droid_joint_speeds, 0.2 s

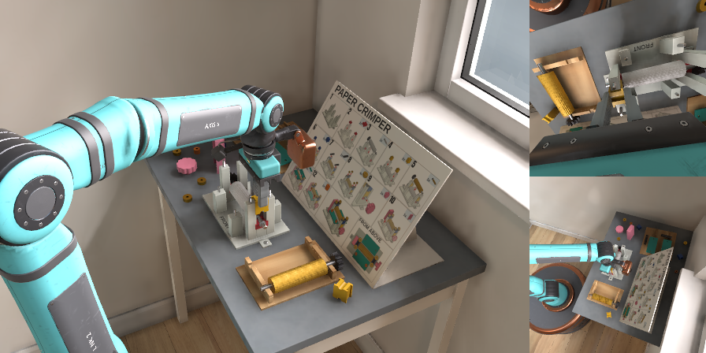R joints -13 -10 121 0 69 31, 517 107 120, 0 -1 -100, 29 96 -1, 23. Camera -136 -617 903, 54 59 -60, 73 -68 0

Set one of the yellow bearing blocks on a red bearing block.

[-0.01, 0.04, 0.13, 0.00, -0.17, 0.01, 1.00]
